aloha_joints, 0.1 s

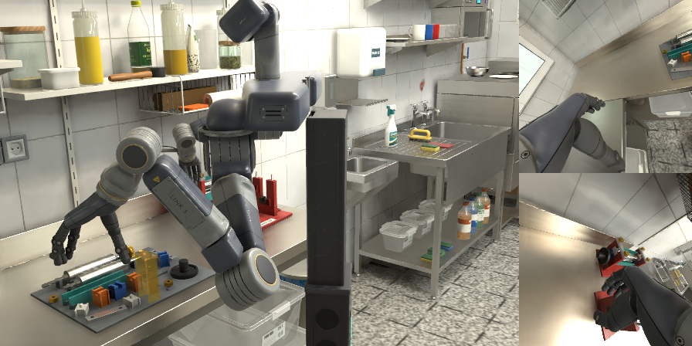R joints 76 93 -110 98 53 -79 100, 423 -491 212, -9 -3 -100, 34 -94 0, 39, tips 15 20 124, 21 74 125, 4 74 125, -12 75 122, -28 77 109. L joints 107 57 -41 116 79 -108 -11, 282 458 364, 0 0 -100, -100 0 0, 96, tips 15 12 123, 21 -106 124, 4 -106 125, -13 -107 122, -28 -104 102. Torso joints 786. Base. Camera -209 1326 768, 19 -95 -26, -98 -19 -3
[1.863, 0.995, -0.721, 2.016, 1.382, -1.876, -0.189, 1.00, 0.015, 0.012, 0.123, 0.021, -0.106, 0.124, 0.004, -0.106, 0.125, -0.013, -0.107, 0.122, -0.028, -0.104, 0.102, 1.332, 1.619, -1.916, 1.716, 0.919, -1.386, 1.750, 0.40, 0.015, 0.020, 0.124, 0.021, 0.074, 0.125, 0.004, 0.074, 0.125, -0.012, 0.075, 0.122, -0.028, 0.077, 0.109, 0.786, 0.000, 0.000, 0.000]

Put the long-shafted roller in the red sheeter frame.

[1.862, 0.998, -0.718, 2.015, 1.386, -1.878, -0.187, 1.00, 0.015, 0.012, 0.123, 0.021, -0.106, 0.124, 0.004, -0.106, 0.125, -0.013, -0.107, 0.122, -0.028, -0.104, 0.102, 1.222, 1.593, -1.920, 1.719, 0.885, -1.376, 1.773, 0.40, 0.015, 0.020, 0.124, 0.021, 0.074, 0.125, 0.004, 0.074, 0.125, -0.013, 0.074, 0.122, -0.027, 0.077, 0.109, 0.785, 0.000, 0.000, 0.000]
